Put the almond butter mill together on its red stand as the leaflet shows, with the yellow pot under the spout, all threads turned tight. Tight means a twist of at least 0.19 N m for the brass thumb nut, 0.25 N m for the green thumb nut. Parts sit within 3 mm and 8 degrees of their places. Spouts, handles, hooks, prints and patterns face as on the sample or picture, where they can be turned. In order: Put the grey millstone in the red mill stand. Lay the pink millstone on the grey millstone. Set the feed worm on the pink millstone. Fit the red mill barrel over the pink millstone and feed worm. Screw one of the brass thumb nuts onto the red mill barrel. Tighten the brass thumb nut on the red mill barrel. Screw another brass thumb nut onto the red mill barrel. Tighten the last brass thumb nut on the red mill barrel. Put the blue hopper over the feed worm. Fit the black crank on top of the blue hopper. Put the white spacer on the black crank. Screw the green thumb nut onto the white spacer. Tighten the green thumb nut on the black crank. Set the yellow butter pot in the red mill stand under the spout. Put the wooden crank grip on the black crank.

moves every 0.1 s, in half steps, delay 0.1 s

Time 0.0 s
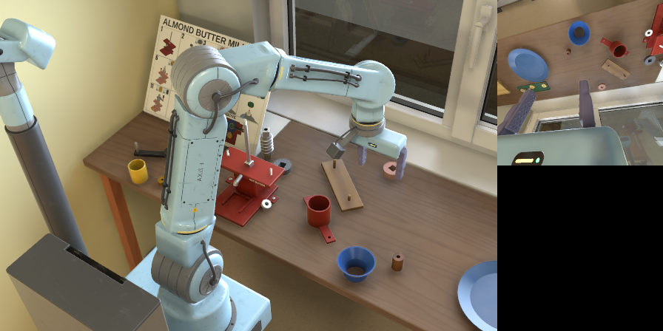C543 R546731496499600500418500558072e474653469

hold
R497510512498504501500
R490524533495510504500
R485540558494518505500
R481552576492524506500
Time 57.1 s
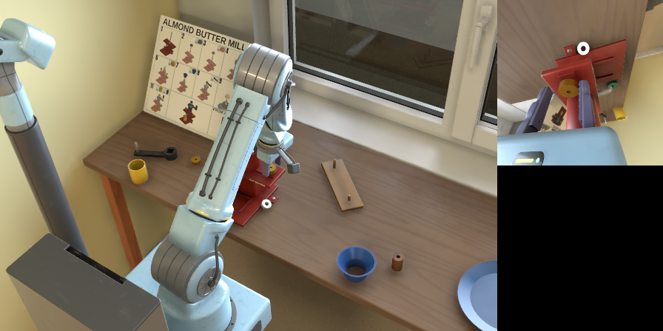C543 R494793556487599502447495415044e498678506

R514502499500390500500
R514502502503396500460
R508500507506426501460
R504500505507470502460
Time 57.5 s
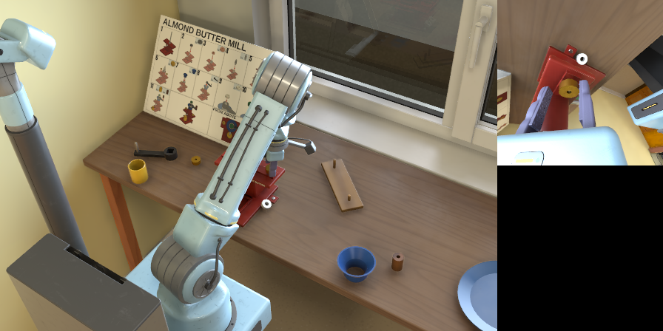C543 R497793556489599493526496404044e506682504

R495500504504532502464
R492502499501584502500
R487502500500610500500
R487502503500616500500
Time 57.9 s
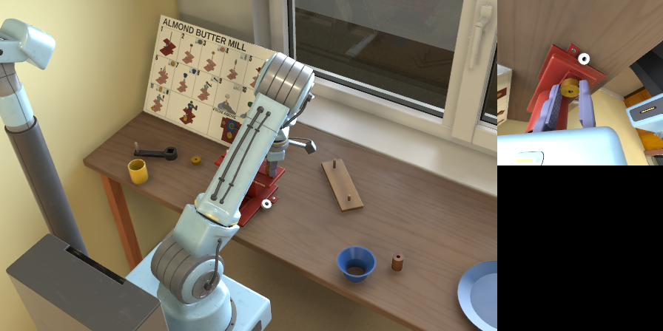C543 R497793556488599498511499401027e506681504

R488502507500616500500
R489502509500616500500
R493502511502616499500
R494502512500616500500
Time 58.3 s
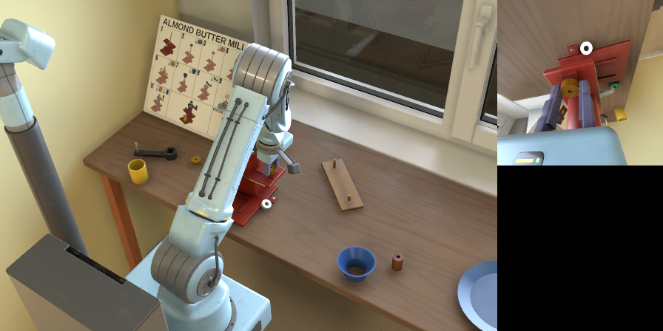C543 R494793557491599507431499428027e495676506

R497502512500614500500
R500502513500616500500
R503502513499614498500
R506502513499614498500
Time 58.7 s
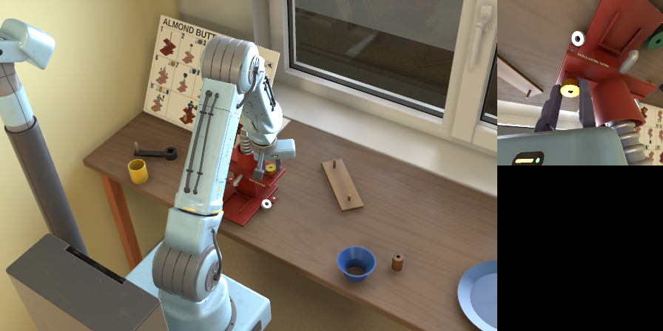C543 R493793560500599512400500507027e479674512

R509502511500616500500
R510502510500610500500e423520535
R507502505500572500500
R504502502500526500500
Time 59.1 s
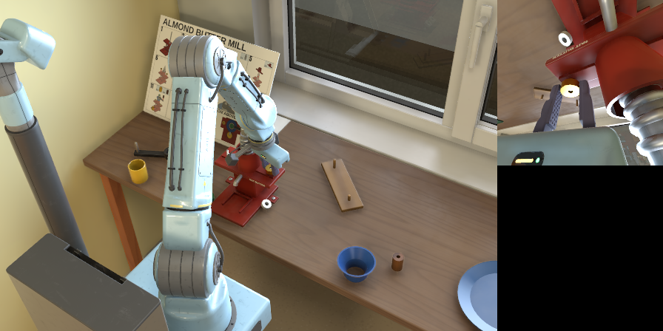C543 R495793562510599507440500580027e463676519

hold
hold
R500500500501496502518
R498500501504486502500
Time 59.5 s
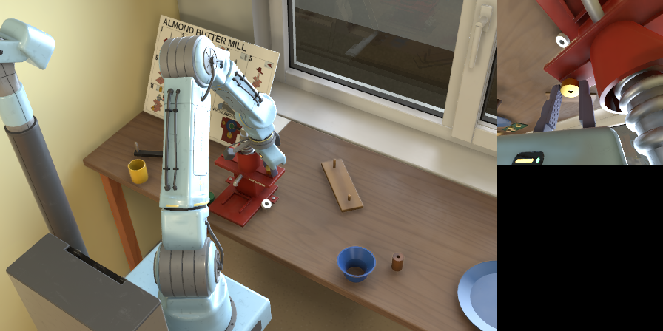C543 R495793563510599506450500587027e460677520

R493500498505448503500
R488500494504410505500
R491498489502392503500
R492500486500388500500
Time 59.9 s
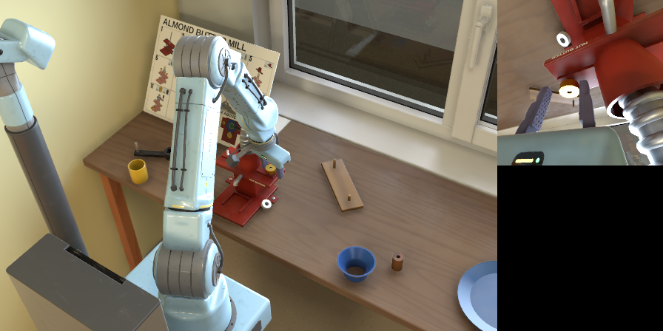C543 R494793562504599511422496563045e469675516

R495500484500388500500
R499500486500390500500
R503500485500388500500
R504500486500388500500
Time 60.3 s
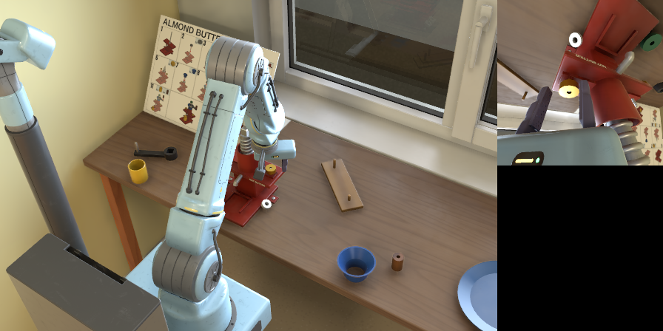C543 R493793559494599510401496484045e485674510

R510500487501390502500
R511500489498390501500
R514500492500388500500
R515500496500390500500
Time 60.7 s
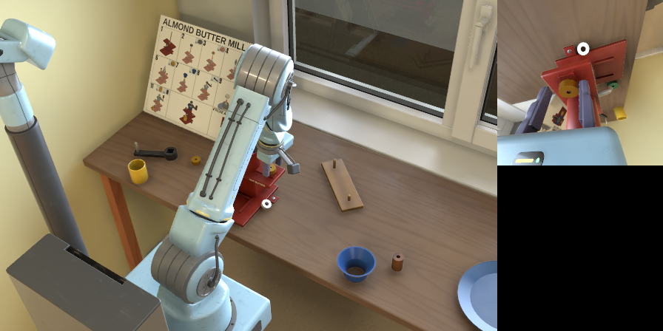C543 R494793556487599502447495416045e498678506

R517500499501392502500
R514502502503396500460
R508502504506426501460
R501502504507468502460
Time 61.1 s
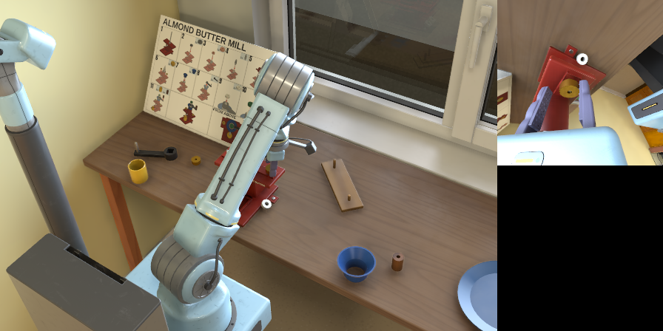C543 R498793556489599493526496403044e507683504

R497500502504532502465
R490500500501584502500e470478504
R488500501500608500500
R487500503500616500500
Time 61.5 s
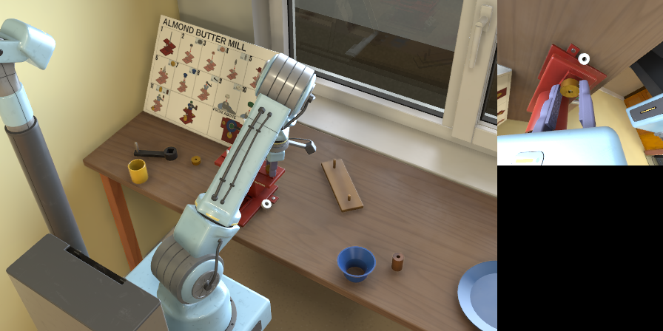C543 R497794556488599498511499401027e506681504

R489500506500618500500
R489500509500616500500
R493500511499616498500
R494500512499614498500
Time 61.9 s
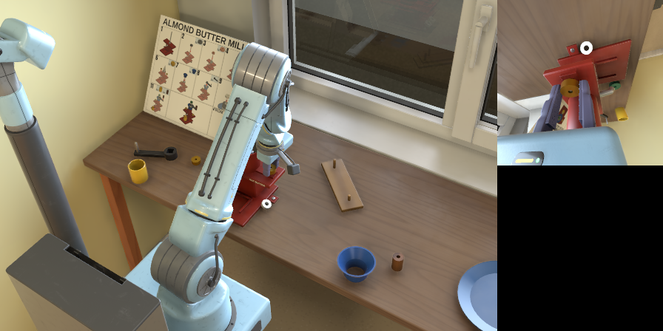C543 R494794557491599508430499428027e495676506

R497500512500614500500
R500500513500614500500
R503500513500616500500
R506500513500616500500
